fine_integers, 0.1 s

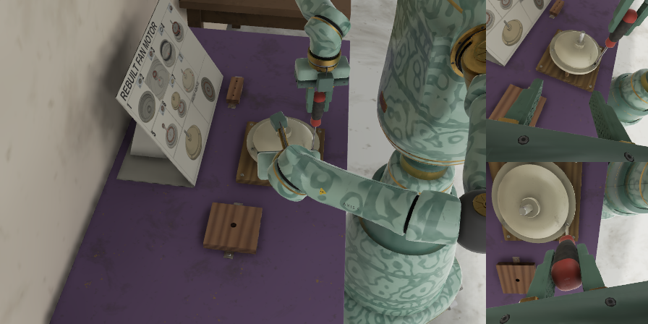R 317 47 222, 0 0 -100, -100 -6 0, 26. L 415 242 257, 0 -76 -64, -100 0 1, 60. Base. Camera 529 1022 1090, -3 -68 -73, -100 4 0
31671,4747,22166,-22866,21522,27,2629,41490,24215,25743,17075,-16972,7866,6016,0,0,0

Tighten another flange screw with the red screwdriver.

31826,4832,22185,-27542,15045,-129,49,41501,24231,25768,17053,-16981,7867,6016,7,9,2
